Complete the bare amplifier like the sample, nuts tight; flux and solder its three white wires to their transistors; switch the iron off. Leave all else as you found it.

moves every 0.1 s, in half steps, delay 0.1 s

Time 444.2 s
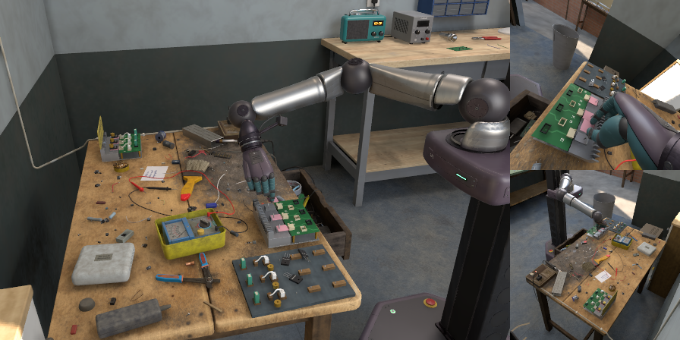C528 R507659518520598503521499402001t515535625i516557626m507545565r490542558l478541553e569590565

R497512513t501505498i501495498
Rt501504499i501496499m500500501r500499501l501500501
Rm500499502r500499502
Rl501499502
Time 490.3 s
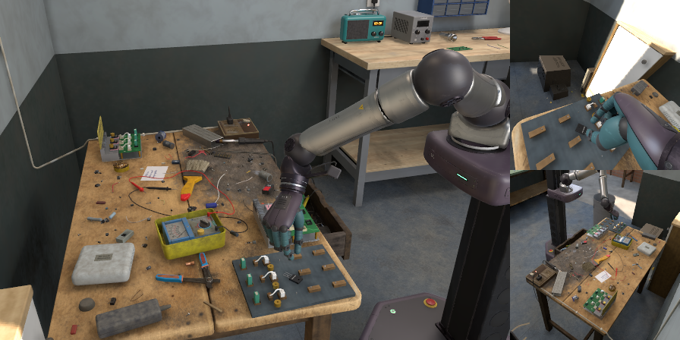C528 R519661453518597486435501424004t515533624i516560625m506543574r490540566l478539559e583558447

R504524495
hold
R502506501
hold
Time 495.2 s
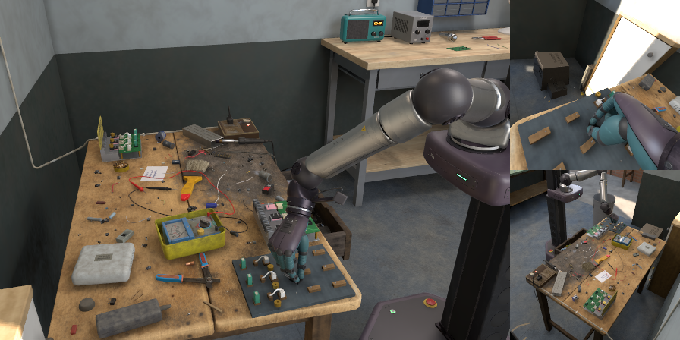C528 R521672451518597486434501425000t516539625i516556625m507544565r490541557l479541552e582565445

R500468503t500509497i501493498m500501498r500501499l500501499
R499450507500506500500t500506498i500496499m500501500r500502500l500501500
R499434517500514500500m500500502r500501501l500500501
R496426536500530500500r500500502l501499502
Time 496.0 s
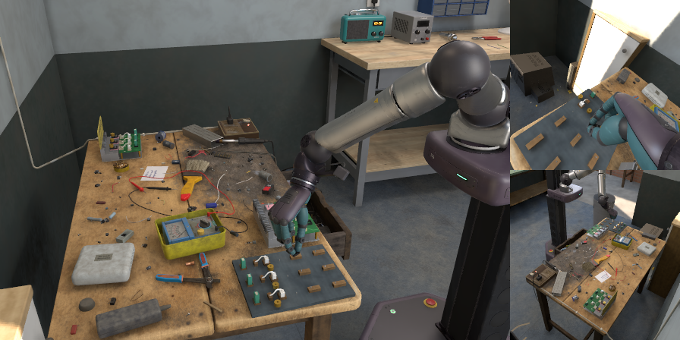C528 R519657459513597482416501445000t515540624i516557626m507544566r490542559l479541553e588553446

R480472622500610500500t501506498i501494498e528468501
R480480625500614500500t501507498i501493498m500500499l500501500e523474501
R479486627500616500500t501508497i502492497m500500498r500501499l500501499e516478503
R479494627500616500500t501509497i502491497r500501498l500501498
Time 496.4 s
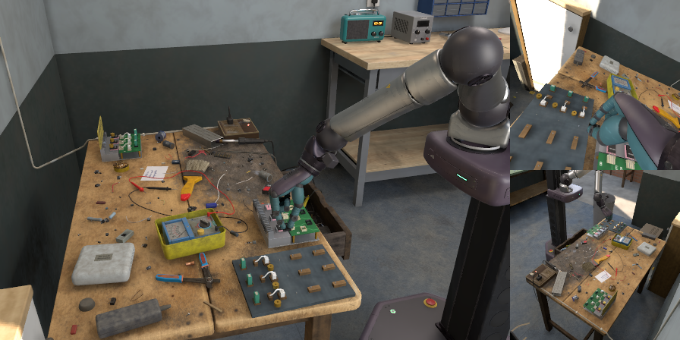C528 R515652477501597477400501500000t515540624i516557626m507544566r490542559l478541553e592547447

R479502627503616500500t501511496i501490496m500500498r500501498
R479510624503616500500i501489496
R477514622503614500500r500500499l500500499
R474516617502610501500e423432655
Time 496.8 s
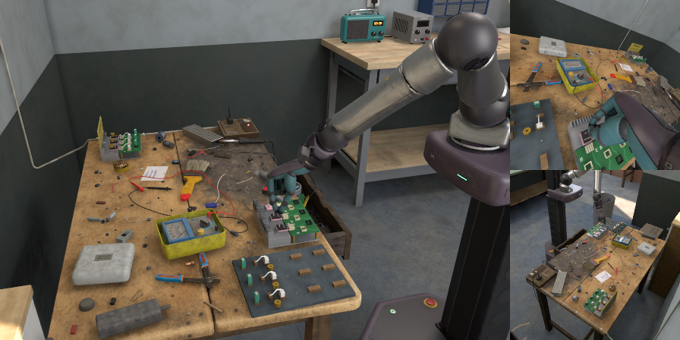C528 R511654498487597482423502564000t514540624i516557626m507545564r490543557l478542551e589539456

R475518613503606503500e419460647
R480522601502598501500
R487526583501582498500t502510497i502491497m500501499
R491526563501562498500t501508497i501492497
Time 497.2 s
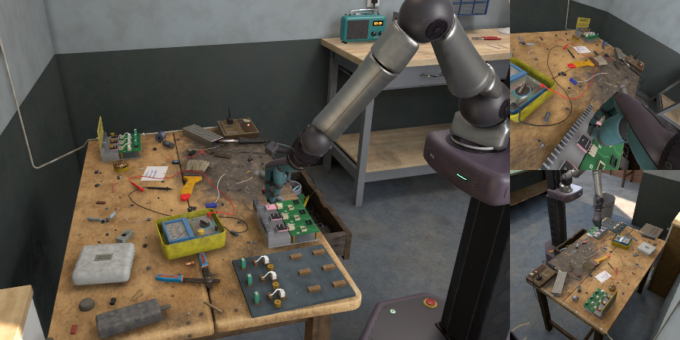C528 R507656513479597490462501592000t514540624i516557626m507545564r490543556l478542551e579534473

R496522541501540498500t501505498i500496498
R499516523500522500500m500499502r500500501l501499501
R501508511t501505499m500499503r500499502l501499502
Rl501499502
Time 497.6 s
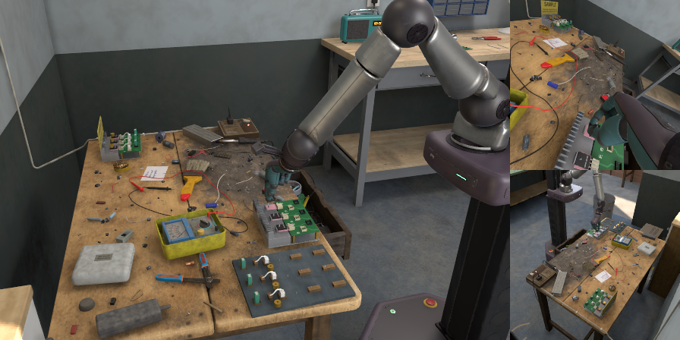C528 R506660520478597496484501599000t514539624i516557625m507545565r490542557l478541552e573538479

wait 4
Rm500500501r500500501l500500501
hold
hold
R502502501499504502500
R503506503497508500500
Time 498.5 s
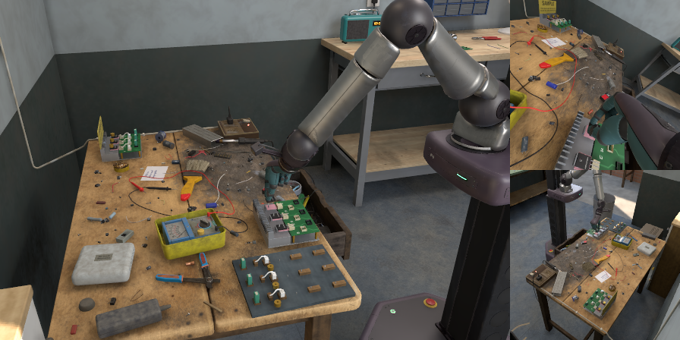C528 R506660520478597496484501599000t514540624i516557625m507544566r490542559l478540554e573538479

R503506503497508500500
hold
hold
hold
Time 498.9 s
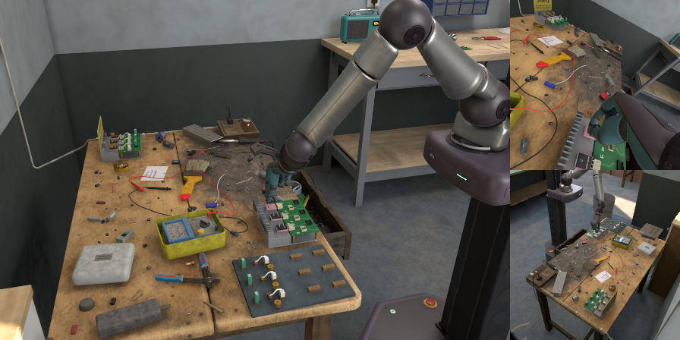C528 R506661520478597495488502599000t514540624i516557625m507544566r490542559l478540554e572538479

hold
R500502500
R500504500
R500508500
R502510501
R502512501
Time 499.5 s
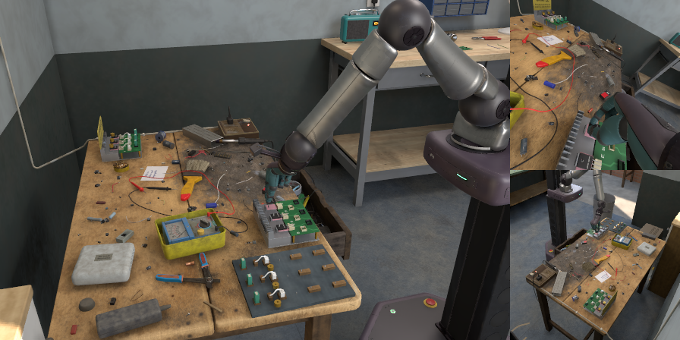C528 R506662520478597495488502599000t514540624i516557625m507544566r490542559l478540554e572539479

R502514501
R502514501
R502512501
R502508501
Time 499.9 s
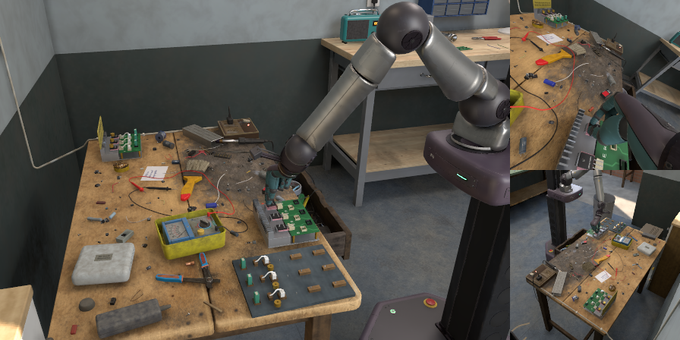C528 R506664520478597495488502599000t514539624i516557625m507544566r490542559l478540554e571541478

hold
hold
hold
hold
R500498503t501502499i500497500m499500502r500499502l501500501
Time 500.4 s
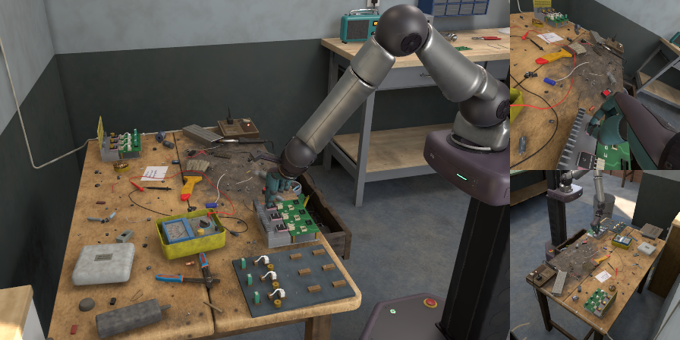C528 R506665520478597495488502599000t514539624i516557625m507544566r490542559l478540554e570542478

Rt501497499i500501500r500499504l501498503
Rt501494500i500504500m500498505r500499505l500498503
R502498501t500494500m500499505r500499505l500499503
Rm500500505r500500502
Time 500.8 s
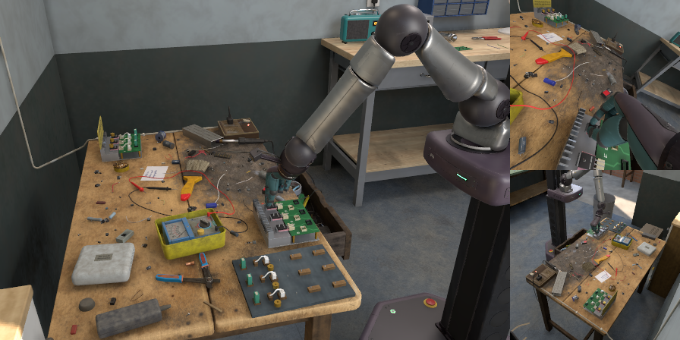C528 R506665520478597495488502599000t515537624i516558625m506544569r490541563l479539557e570541478

Rm500500502r500500501l501500502
Rm500500501
Rt500495500i499505500l500500501
R502496501
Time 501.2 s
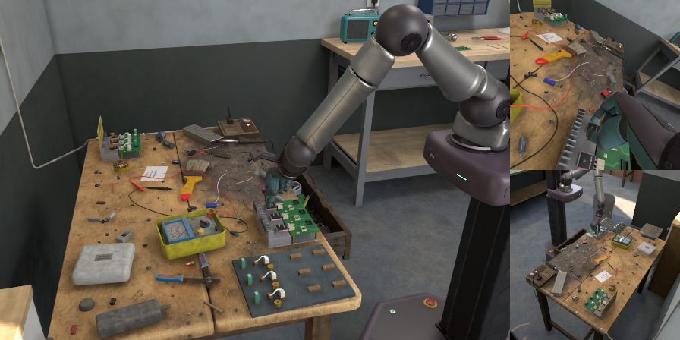C528 R506665520478597495488502599005t515533624i516561625m506543574r490540566l479538559e570541478

R502492501
R501482498500498500500
R501472493500492500500
R500464482501478498500
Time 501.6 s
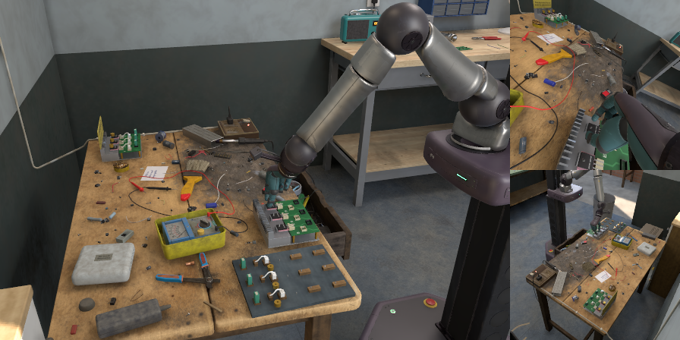C528 R506663520478597495488502599011t515528624i515565625m506543574r490540566l479539559e571541478

R498458469503460497500
R497460451504438495500
R496462436504418493500e540462490
R497470421504402493500e541472477
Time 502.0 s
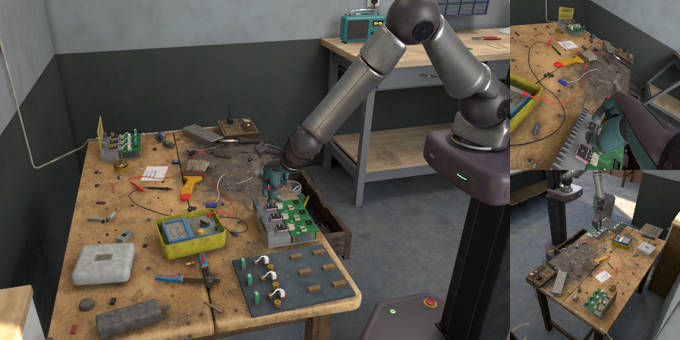C528 R505657513482598491461501592011t515528624i515565625m506543574r490540566l479539559e577534477

R495476414506394492500
R494482408508388494500
R495486407508386494500
R497490405510386495500
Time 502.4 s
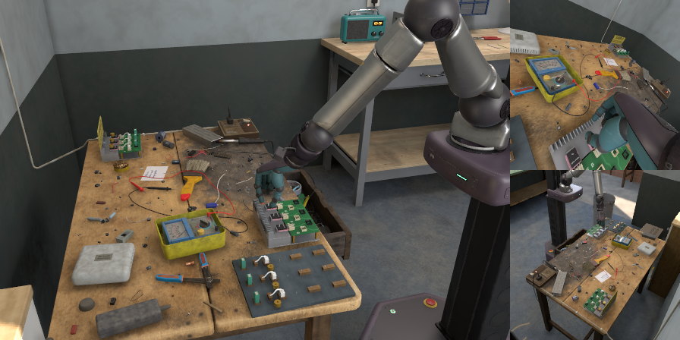C528 R504654501491599488421500561011t515528624i515565625m506543574r490540566l479539559e581533472

R495492404510386498500e515550426
R494498403510386501500e502544452
R495502404509386502500e490538475
R495508404510386503500e479534490
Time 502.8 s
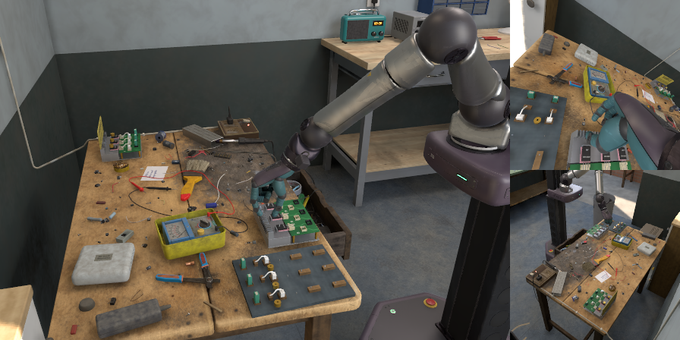C528 R504653486500600491400501505011t515528624i515565625m506543574r490540566l479539559e585540458

R497514405509386505500e472534499
R496518410509390505500e466538503
R498524416506396505500e465540504
R499530431505412504500
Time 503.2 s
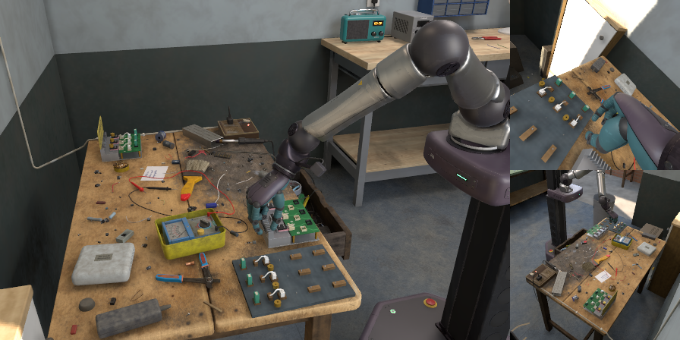C528 R503656470502600498419500442011t515528624i515565625m506543574r490540566l479539559e581547457

R500536445502430504500
R501538464502454504500
R503538479500472503500
R502530491
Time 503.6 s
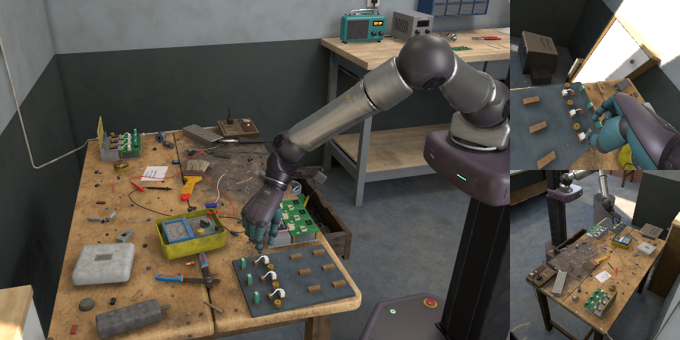C528 R503662463500600500441500419011t515528624i515565625m506543574r490540566l479539559e576553457

R500522497
hold
hold
hold
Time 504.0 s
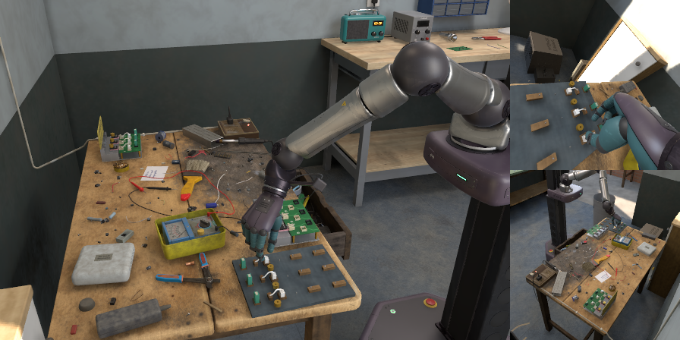C528 R503665462500600500443500418011t515528624i515565625m506543574r490540566l479539559e575555457

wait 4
R504504501
R507510498
R512518495
R514524493
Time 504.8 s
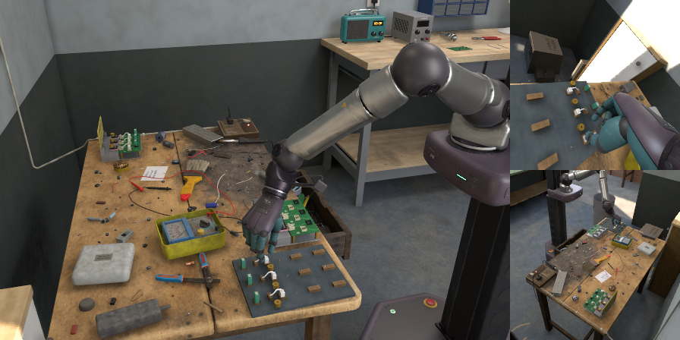C528 R503666462500600500443500418011t515528624i515565625m506543574r490540566l479539559e575556457

R512526495
R510526498
R507524498
R504522501
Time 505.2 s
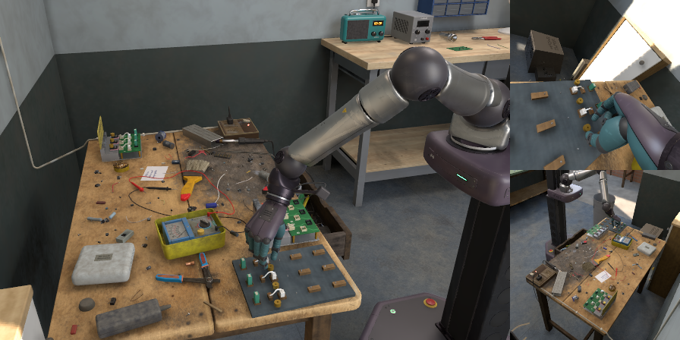C528 R505670461500600500443500418011t515528624i515565625m506543574r490540566l479539559e574558456

R502516501
R500512503
hold
R502502501
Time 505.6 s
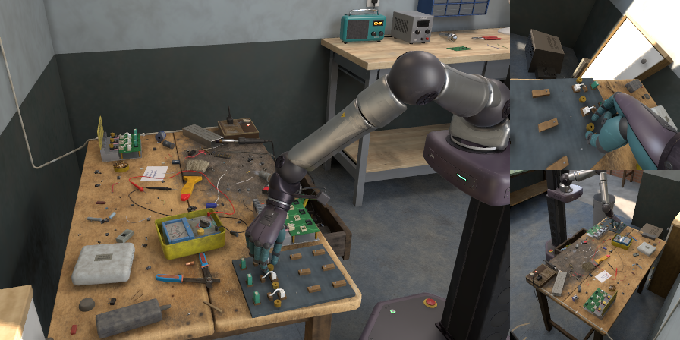C528 R505673461500600500443500418011t515528624i515565625m506543574r490540566l479539559e573559456

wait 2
Rt500505500i500496500
hold
Ri500496500
Rt500504500i500496500
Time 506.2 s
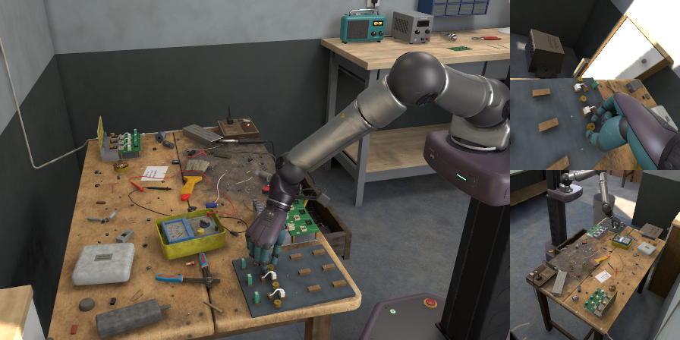C528 R505673461500600500443500418006t515532624i515562625m506543574r490540566l479539559e573559456

Ri500496500
Rt501500500i500499500
Rt501504498i501496498
Rt501509497i501492497m500500497r500500497l501501498
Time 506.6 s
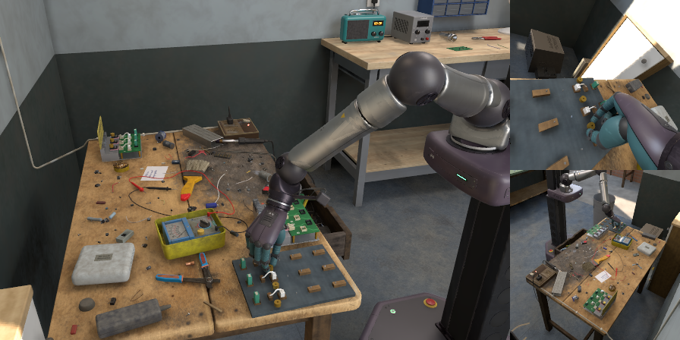C528 R505673461500600500443500418004t515533625i515561626m506543574r490540566l479539559e573559456

Rt501511497i502490497
Rm500500497r500500497l501500497
Rt500508498i501492498m500500497r500500497l500500497
Rt500504499i500496499m500500497
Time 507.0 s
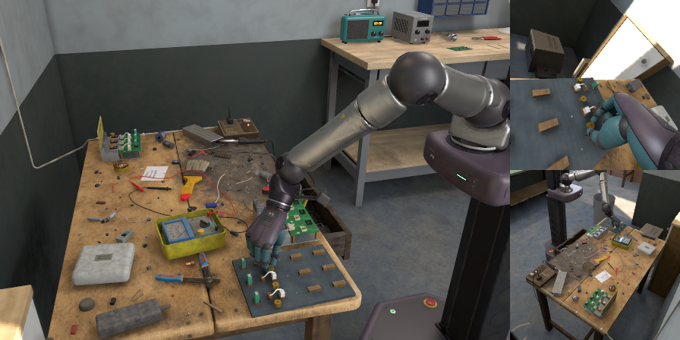C528 R505673461500600500443500418002t515535624i516559625m506544571r491540563l479539556e573559456

Rt500503499i500497499m500500497r500500497l500500498
Rm500500497r499501498l500501498
Rl500501499
hold
